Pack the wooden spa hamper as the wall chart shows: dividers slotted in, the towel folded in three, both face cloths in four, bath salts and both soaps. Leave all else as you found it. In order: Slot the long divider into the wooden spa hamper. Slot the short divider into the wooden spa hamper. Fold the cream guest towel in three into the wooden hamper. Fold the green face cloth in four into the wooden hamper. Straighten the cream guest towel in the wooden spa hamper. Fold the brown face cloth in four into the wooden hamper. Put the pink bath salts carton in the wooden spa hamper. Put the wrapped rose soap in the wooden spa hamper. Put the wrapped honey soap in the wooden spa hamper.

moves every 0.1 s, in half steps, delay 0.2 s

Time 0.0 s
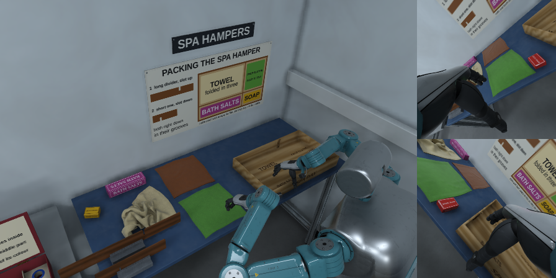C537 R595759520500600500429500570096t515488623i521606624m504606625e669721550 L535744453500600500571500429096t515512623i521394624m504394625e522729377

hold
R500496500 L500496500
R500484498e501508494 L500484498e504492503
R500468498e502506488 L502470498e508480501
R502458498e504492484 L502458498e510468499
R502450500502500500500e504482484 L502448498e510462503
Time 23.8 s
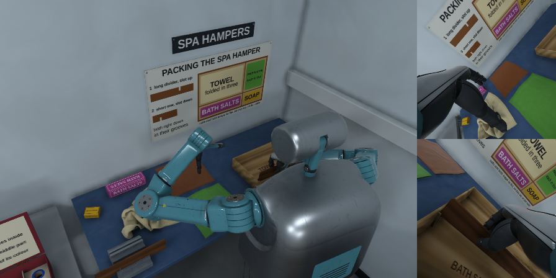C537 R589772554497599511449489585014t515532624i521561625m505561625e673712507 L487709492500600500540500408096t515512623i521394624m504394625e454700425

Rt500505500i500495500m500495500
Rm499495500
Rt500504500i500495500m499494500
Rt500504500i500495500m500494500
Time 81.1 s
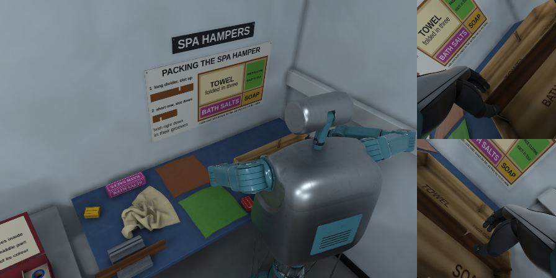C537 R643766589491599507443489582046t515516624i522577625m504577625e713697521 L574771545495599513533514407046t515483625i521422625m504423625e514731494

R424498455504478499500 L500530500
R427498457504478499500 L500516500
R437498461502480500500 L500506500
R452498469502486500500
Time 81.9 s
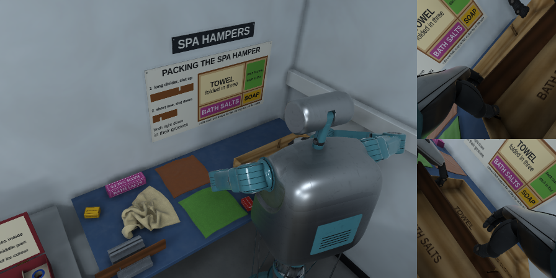C537 R620764575490599509426486566046t515516624i522577625m504577625e708704525 L574778545495599513533514407046t515483625i521422625m504423625e515733491

hold
hold
R500500500
R498500498
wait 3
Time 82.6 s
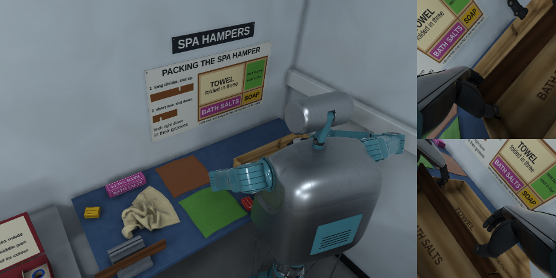C537 R620764575490599509426486566046t515516624i522577625m504577625e708704525 L574778545495599513533514407046t515483625i521422625m504423625e515733491

L500502500
L500506500
L500510500
L500510500
L500510500
L500512500
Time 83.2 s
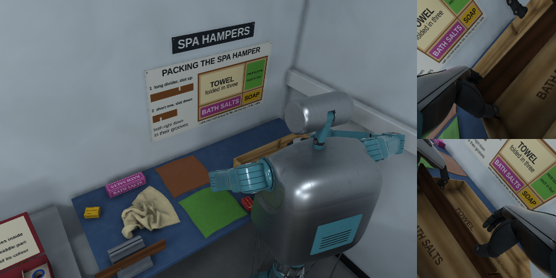C537 R620764575490599509426486566046t515516624i522577625m504577625e708704525 L574780545495599513533514407046t515483625i521422625m504423625e515734491

L500512500
L500512500
L500512500
L500512498
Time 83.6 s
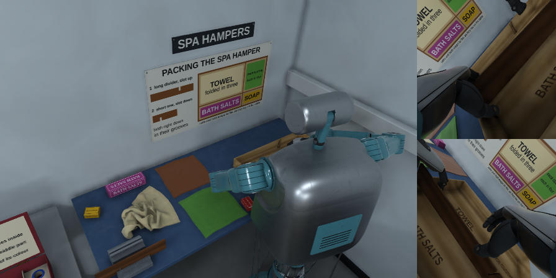C537 R620764575490599509426486566046t515516624i522577625m504577625e708704525 L574782545495599513533514407046t515483625i521422625m504423625e516734490

L500512498
L500512500
L500512500
L500512500
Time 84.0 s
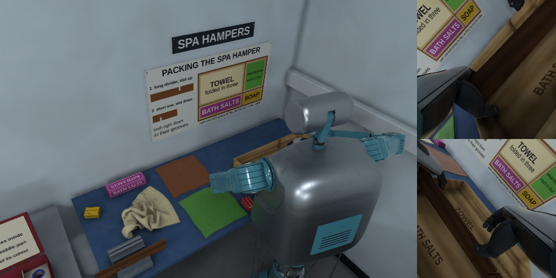C537 R620764575490599509426486566046t515516624i522577625m504577625e708704525 L574784545495599513533514407046t515483625i521422625m504423625e516735489

L500512500
L500510500
L500510500e499498504
R500500500
